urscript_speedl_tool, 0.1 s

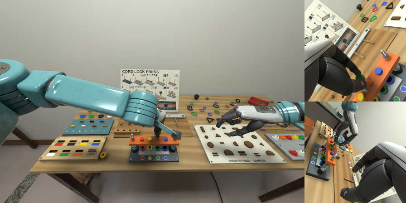R 270 296 243, -35 93 14, -85 -38 37, 26, tips 15 19 124, 15 75 125, 6 44 74. L 27 342 267, 1 100 -1, -33 0 -94, 4, tips 16 -33 125, 16 -60 126, 7 -45 63. Base. Head 0 35. Camera 498, 0 58 81, 100 0 0

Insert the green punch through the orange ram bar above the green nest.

speedl(in_tool([0.000, 0.000, 0.000, 0.00, 0.00, 0.00]), a=5) # right
rq_move(187) # right
set_thumb([0.000, 0.000, 0.000]) # right
set_index([0.000, 0.000, 0.000]) # right
set_middle([0.000, 0.000, 0.000]) # right
speedl(in_tool([0.004, -0.002, 0.014, 0.00, 0.00, 0.00]), a=5) # left
rq_move(255) # left
set_thumb([0.000, 0.000, 0.000]) # left
set_index([0.000, 0.000, 0.000]) # left
set_middle([0.000, 0.000, 0.000]) # left
set_base([0.000, 0.000, 0.00])
set_head([0.00, 0.00])
